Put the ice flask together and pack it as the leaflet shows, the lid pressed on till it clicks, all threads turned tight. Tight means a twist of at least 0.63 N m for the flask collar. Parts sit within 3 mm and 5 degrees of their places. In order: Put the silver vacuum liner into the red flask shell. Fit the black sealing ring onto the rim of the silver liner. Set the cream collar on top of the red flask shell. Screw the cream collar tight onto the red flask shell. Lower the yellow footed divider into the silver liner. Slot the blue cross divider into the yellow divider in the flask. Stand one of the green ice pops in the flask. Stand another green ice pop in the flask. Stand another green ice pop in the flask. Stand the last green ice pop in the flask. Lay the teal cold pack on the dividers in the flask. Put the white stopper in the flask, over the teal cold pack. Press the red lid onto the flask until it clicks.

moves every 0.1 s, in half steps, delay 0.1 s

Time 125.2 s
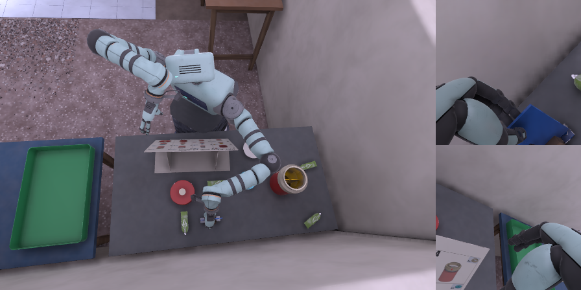C570 R460698342500600500449500414081t513490603i518589604m503590605e413664407 L519764249500600500492500600007t513472604i520451605m506452606e584716309

Lt499497500i500505500m500506499
Lt500497500i500505500
Li500505500m500501500
Lt502486495i499506497m499507496
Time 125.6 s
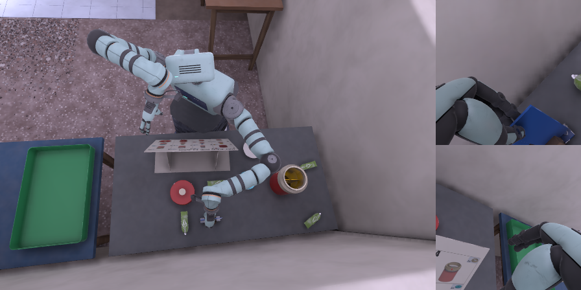C570 R460698342500600500449500414081t513490603i518589604m503590605e413664407 L519763249500600500492500600001t513470604i520456606m506456605e584716309

Lt504472486i497512493m498514492
Lt506463476i495517489m497519487
hold
Lm497519487
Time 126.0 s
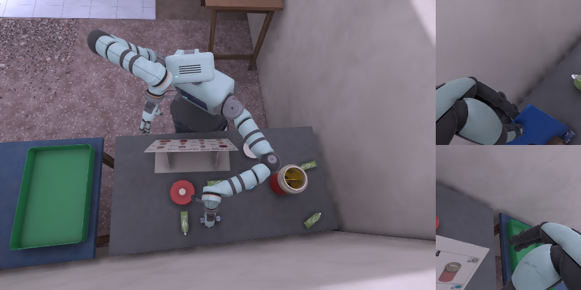C570 R460698341500600500449500414081t513490603i518589604m503590605e413664407 L519764249500600500492500600000t513466603i520457604m506457605e584716309

Li495517491
Lt505466478
hold
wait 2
L498496504
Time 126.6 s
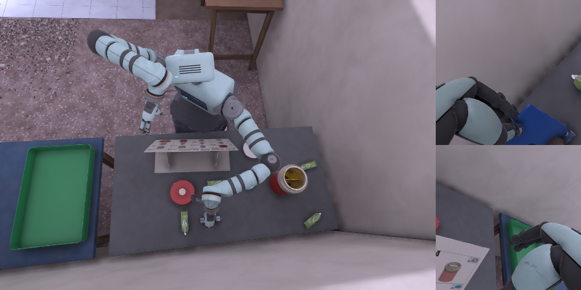C570 R460698342500600500449500414081t513490603i518589604m503590605e413664407 L519764249500600500492500600000t513466603i520457605m506457605e584716309

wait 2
L502476504500496500500
L506456506500492500500
L517442511500486500500
L533434518500480502500
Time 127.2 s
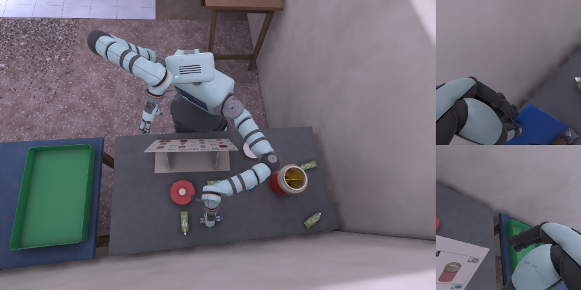C570 R460698341500600500449500414081t513490603i518589604m503590605e413664407 L520758250500600500488500599000t513466603i520457604m506457605e584713310

L556436527500472502500
L580444537500466502500
L592452542500464502500
L596454542500462502500
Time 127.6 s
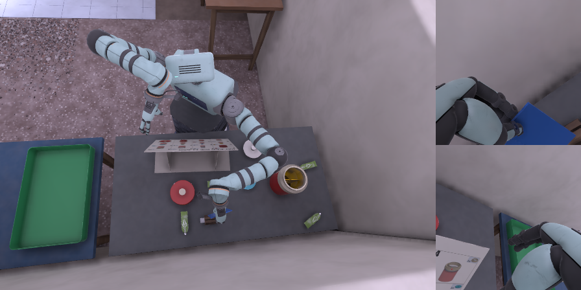C570 R460698342500600500449500414081t513490603i518589604m503590605e413664407 L534745256497600499466500594000t513466603i520457605m506458605e594707318

L598454542500460502500
L596454544500460502500
L596454544498460502500
L598454544498460502500
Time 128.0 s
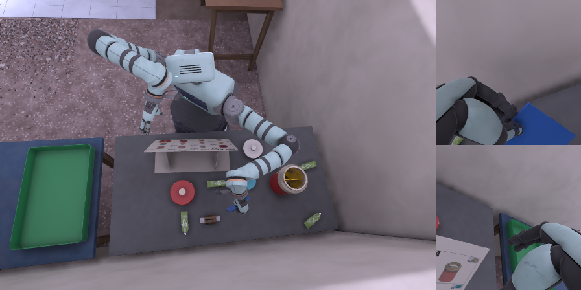C570 R460698342500600500449500414081t513490603i518589604m503590605e413665407 L553737263495600497443500582000t513466603i520457605m506457605e602705327

L598454544500460502500
L598454544500460500500
L596454544498460500500
L596456544498460500500
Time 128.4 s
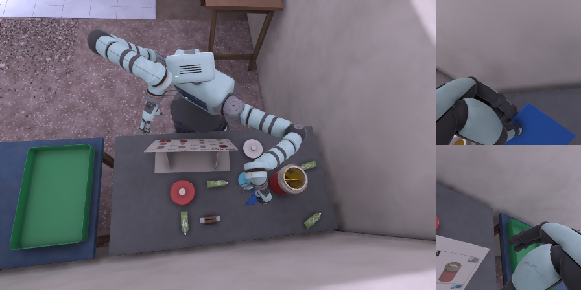C570 R460698342500600500449500414081t513490603i518589604m503590605e413665407 L574728273495600494421499561000t513466603i520457605m506457605e611703340

L598456544498460500500e517480557
L598454544498460500500e508464565
L596454544498462500500e498452568
L594454544496462500500e488448565
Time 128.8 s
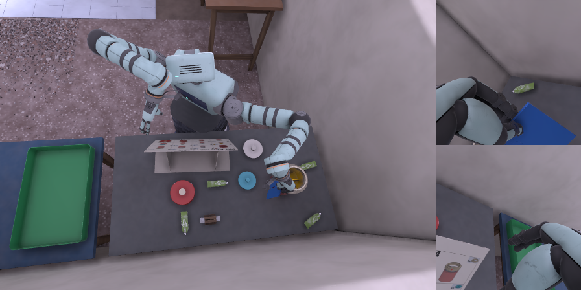C570 R460698342500600500449500414081t513490603i518589604m503590605e413665407 L599717283496599490405499531000t513466603i520457605m506458605e615696358

L594452544496462500500
L590456541496462498500
L574474534496470498500
L553494525498478498500
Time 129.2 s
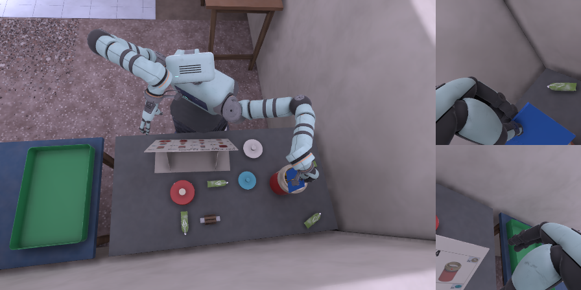C570 R460698342500600500449500414081t513490603i518589604m503590605e413665407 L619708291499599487400500503000t513466603i520457605m506458605e612689368

L529510516500488500500
L510520509500496500500e508512500
L502514504500498498500
hold
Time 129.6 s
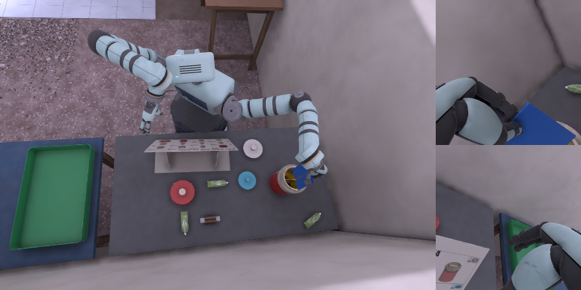C570 R460698341500600500449500414081t513490603i518589604m503590605e413665407 L625712294500599486400500496000t513466603i520457605m506458605e613690370

hold
hold
L498500504500502494500
L498506506501504486500
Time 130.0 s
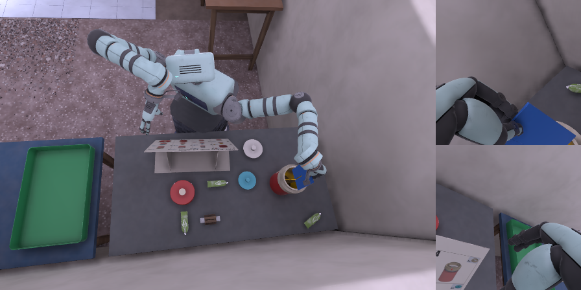C570 R460698342500600500449500414081t513490603i518589604m503590605e413665407 L625712294502599487400502496000t513466603i520457605m506458605e613690370

L500510506501504484500
L500510504501502486500
L498508504
L498510504500500498500
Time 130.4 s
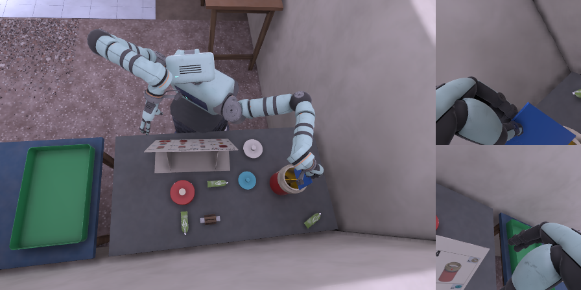C570 R460698342500600500449500414081t513490603i518589604m503590605e413665407 L625715294512598487401512498000t513466603i520457605m506458605e614691371

L500510504
L500508504
L499504510
L499500516
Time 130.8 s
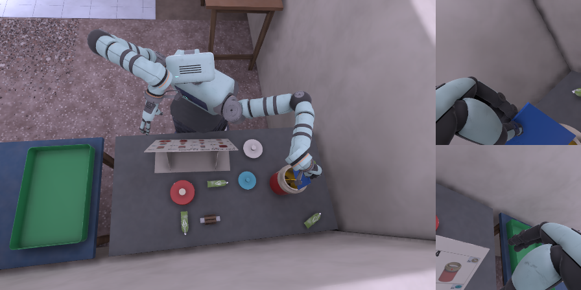C570 R460698341500600500449500414081t513490603i518589604m503590605e413665407 L625718295512598487401512498000t513466603i520457605m506458605e614691372

L499496518t504467478m497520486e504504508
L499496516502500500500
L500502504508500498500
L499506488514500499500
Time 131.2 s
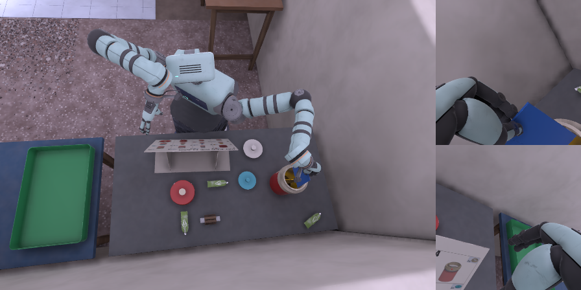C570 R460698342500600500449500414081t513490603i518589604m503590605e413665407 L625718297512599490401512498000t513466603i520457605m505457605e614691373

L499508480518500501500
L499510482516500501500
L499514490510500499500
L500518496
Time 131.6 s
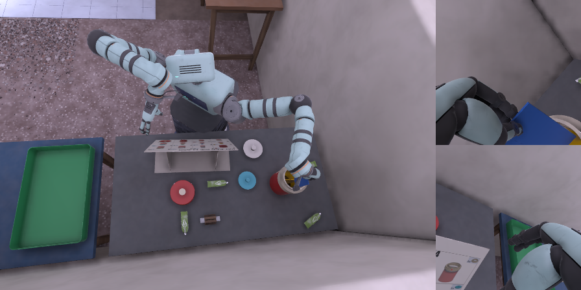C570 R460698341500600500449500414081t513490603i518589604m503590605e413665407 L625722293512599501401512499000t513466603i520457605m505457605e613690366

L500530500e508516492
L500540502
L498534502
L498522504
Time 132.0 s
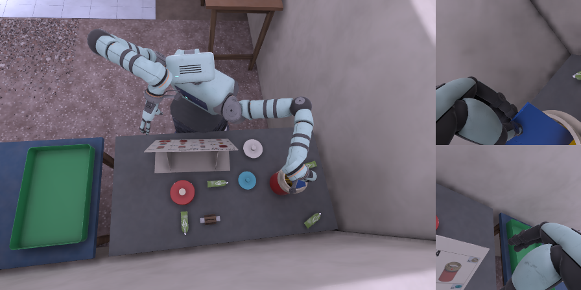C570 R460698342500600500449500414081t513490603i518589604m503590605e413665407 L625730292513599501401513499000t513466603i520457605m505457605e614692365

L500516504
L500512504
hold
L500500502t504467479
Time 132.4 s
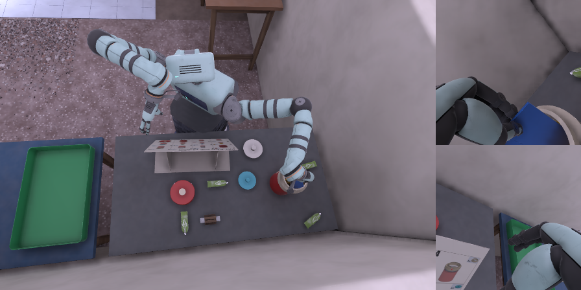C570 R460698342500600500449500414081t513490603i518589604m503590605e413665407 L625733293513599501401513499000t513466603i520457605m505457605e614693365

L500498502
hold
L500498504
L500512504
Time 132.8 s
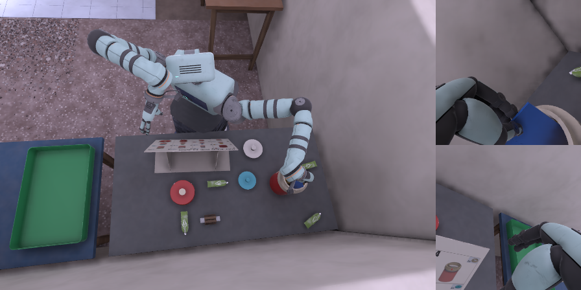C570 R460698341500600500449500414081t513490603i518589604m503590605e413665407 L625734293513599501401513499000t513466603i520457605m505458605e614693365

L500530504e506512494
L498546502e508516492
L498556502
L500562504500500502500
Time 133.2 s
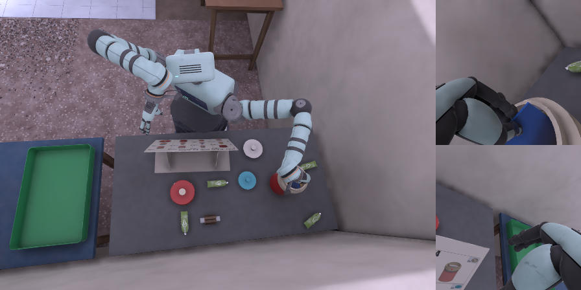C570 R460698342500600500449500414081t513490603i518589604m503590605e413665407 L625744293513599501401513499000t513466603i520457605m505458605e616695364

L500560504
L500552502e503512486
L498544502e503512486
L498532504e503508488
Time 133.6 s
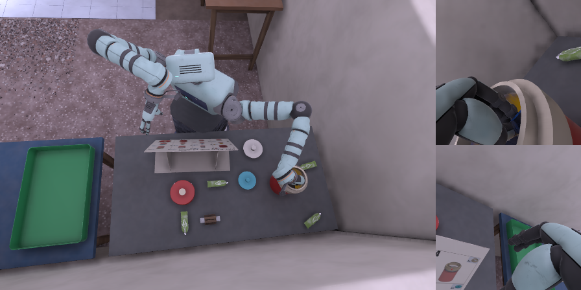C570 R460698342500600500449500414081t513490603i518589604m503590605e413665407 L625757292512599501401512499000t513466603i520457605m505458605e616697362

L500522504
hold
hold
hold
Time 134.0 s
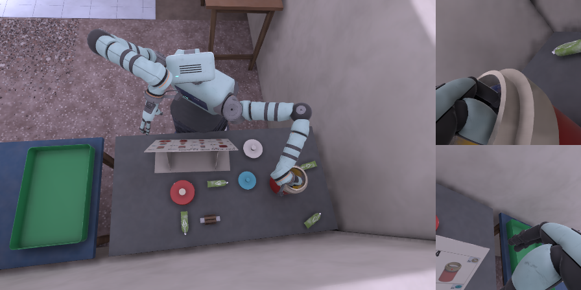C570 R460698342500600500449500414081t513490603i518589604m503590605e413665407 L625760293512599501401512499000t513466603i520457605m505458605e616698361

Lt501482492i498509496m499511494
L500498502t500501500i500501500m500501500
Li500499500m500499500
Lt500501500i500498500m501498500
Lt500501499i500498499m501498499
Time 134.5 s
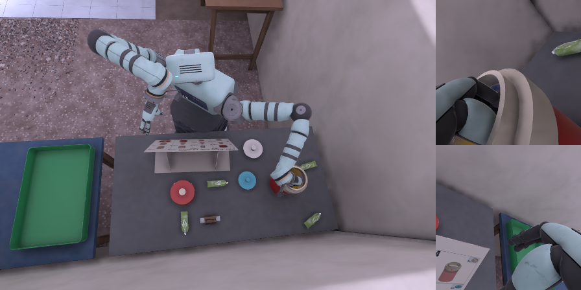C570 R460698342500600500449500414081t513490603i518589604m503590605e413665407 L625761293512599501401512499000t513469604i520455605m505456606e616698361

Lt500502499i500497499m500498499
Lt500506500i500493500m500492500
Lt500506501
Lt500503501
